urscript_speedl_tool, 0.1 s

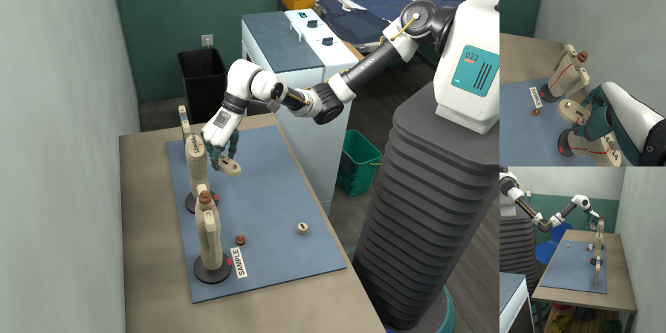R -68 709 785, -2 100 2, -64 0 -77, 24, tips 14 20 124, 15 72 126, 6 45 63, -10 43 56, -22 42 51. Base. Camera 979, 0 68 73, 100 0 0

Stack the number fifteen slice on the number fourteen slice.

speedl(in_tool([-0.131, -0.003, -0.110, 0.05, 0.02, 0.69]), a=5)
rq_move(232)
set_thumb([0.000, 0.000, 0.000])
set_index([0.000, 0.000, 0.000])
set_middle([0.000, 0.000, 0.000])
set_ring([0.000, 0.000, 0.000])
set_little([0.000, 0.000, 0.000])
set_base([0.000, 0.000, 0.00])
